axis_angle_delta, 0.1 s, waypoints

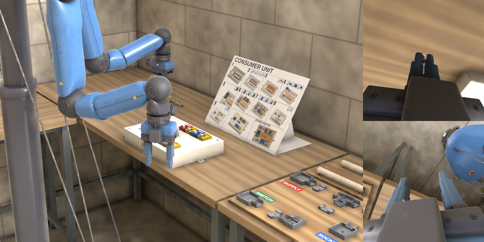R 336 -393 142, 0 0 -100, -94 35 0, 54. L 408 418 114, 0 1 -100, 58 -81 -1, 8. Base. Camera 232 -1941 850, 10 93 -35, 99 -11 0

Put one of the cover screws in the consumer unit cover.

right position: 0.0 0.0 0.0; rotation: 0.25 0.46 0.85 0.4
left position: 1.4 -3.4 -0.1; rotation: -0.10 -0.01 -0.99 4.0; gripper: 0.0
base: 0.0 0.0 0.0
